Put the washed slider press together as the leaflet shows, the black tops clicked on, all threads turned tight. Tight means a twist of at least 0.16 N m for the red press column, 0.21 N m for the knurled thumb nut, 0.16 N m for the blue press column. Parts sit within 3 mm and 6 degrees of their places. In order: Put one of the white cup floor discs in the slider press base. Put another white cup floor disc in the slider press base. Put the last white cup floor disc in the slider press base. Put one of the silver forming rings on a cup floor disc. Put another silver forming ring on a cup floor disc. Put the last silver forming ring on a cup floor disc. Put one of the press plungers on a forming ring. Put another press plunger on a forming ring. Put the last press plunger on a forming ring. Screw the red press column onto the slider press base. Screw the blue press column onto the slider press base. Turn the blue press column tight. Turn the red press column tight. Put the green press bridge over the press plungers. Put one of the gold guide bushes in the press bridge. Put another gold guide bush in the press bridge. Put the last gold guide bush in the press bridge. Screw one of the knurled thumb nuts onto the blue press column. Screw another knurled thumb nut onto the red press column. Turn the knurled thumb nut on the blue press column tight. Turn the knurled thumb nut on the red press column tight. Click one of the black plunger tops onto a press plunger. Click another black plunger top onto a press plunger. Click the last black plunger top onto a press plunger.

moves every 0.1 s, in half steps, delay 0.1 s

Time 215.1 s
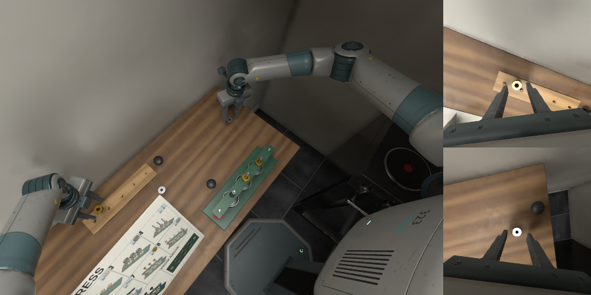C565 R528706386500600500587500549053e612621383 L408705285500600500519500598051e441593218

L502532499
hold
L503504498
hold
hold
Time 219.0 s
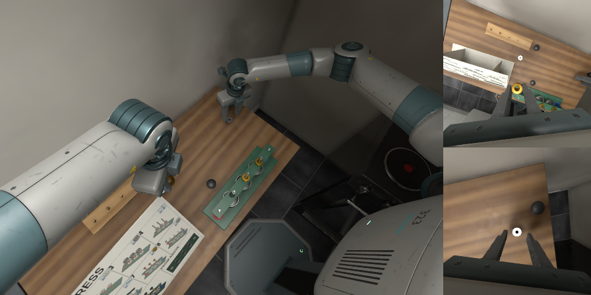C565 R528707385500600500587500549053e612621383 L484636292499600500519500598029e449544217

L659500513e544468606
L653524511e548484616
L645548509e547502623
L626580509e542528626
L606606507e537552625
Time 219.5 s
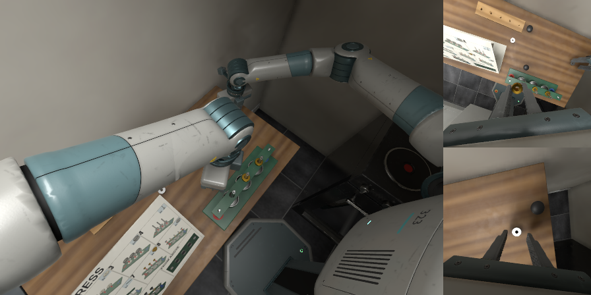C565 R528707386500600500587500549053e612621383 L513640294499600500519500598029e458537237

L577628505e528574614
L554636501
L531622498
L517596497
L509560495
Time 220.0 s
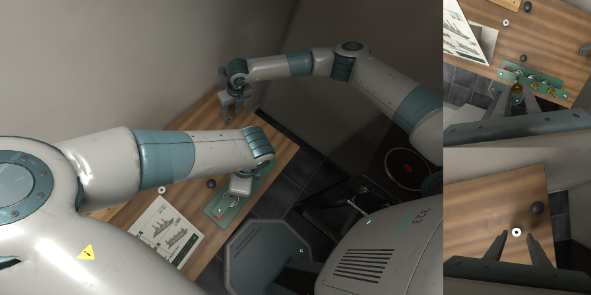C565 R528707386500600500587500549053e612621383 L526664296500600500519500598029e464549259

hold
L502510496
hold
hold
hold
hold
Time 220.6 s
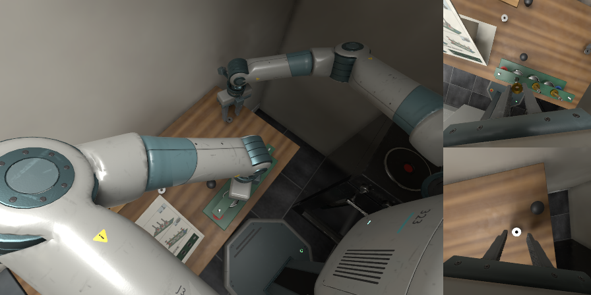C565 R528707386500600500587500549053e612621383 L527669296500600500519500598029e464556262

hold
L497500495
hold
hold
hold
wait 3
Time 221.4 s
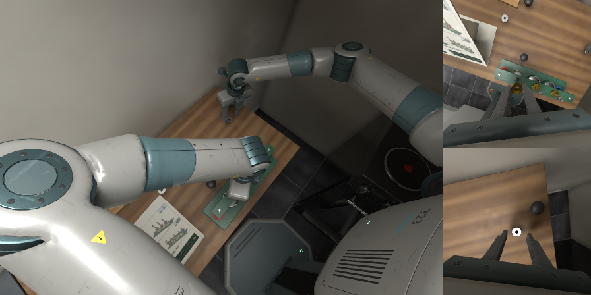C565 R528707386500600500587500549053e612621383 L527669295500600500519500598029e464556262

hold
R499518498 L502508496
R499536498 L504520495
R499550498 L504534495
R499546498 L502540496e502532515
R501532497 L501550497e499540514
L501556497e500546516
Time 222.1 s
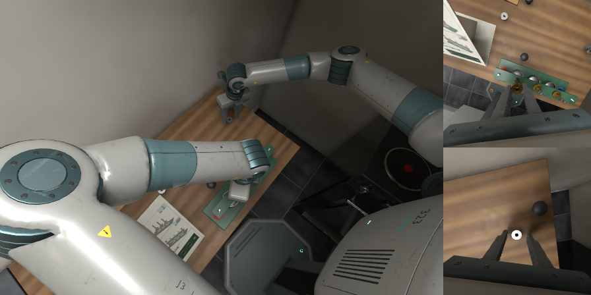C565 R528713386500600500587500549053e611624382 L527674295500600500519500598029e464560263

L499560498e499554514
L499560498e498552513
L499548498
L499534498
L499522498
